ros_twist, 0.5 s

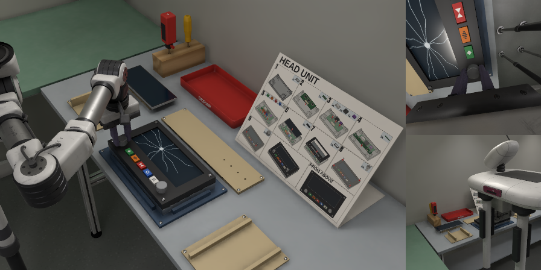R 499 -136 929, 1 0 -100, -100 0 -1, 27. Base. Camera 99 -1079 1804, 45 61 -65, 81 -58 1

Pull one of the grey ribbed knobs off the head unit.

twist: {linear: {x: 0.087, y: 0.000, z: 0.042}, angular: {x: 0.00, y: 0.00, z: 0.00}}
gripper: {position: 0.000}
cmd_vel: {linear: {x: 0.000, y: 0.000}, angular: {z: 0.000}}
